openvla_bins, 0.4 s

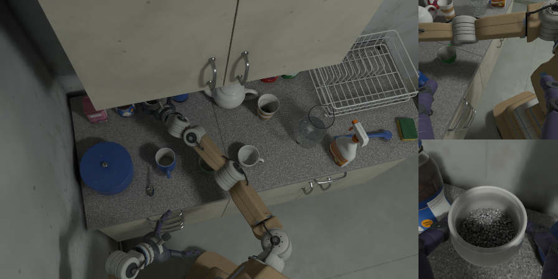R -235 -168 1631, -51 -51 70, 83 -51 23, 80, tips 0 -50 146, 0 47 147. L -85 286 1197, 59 -18 79, 60 75 -28, 126, tips 0 75 146, 0 -74 147. Camera 1554, 5 -35 -94

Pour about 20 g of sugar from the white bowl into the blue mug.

129 130 127 129 128 126 132 128 128 128 128 128 128 128 128 128 128 128 128 255 128 128 128 128 128 128
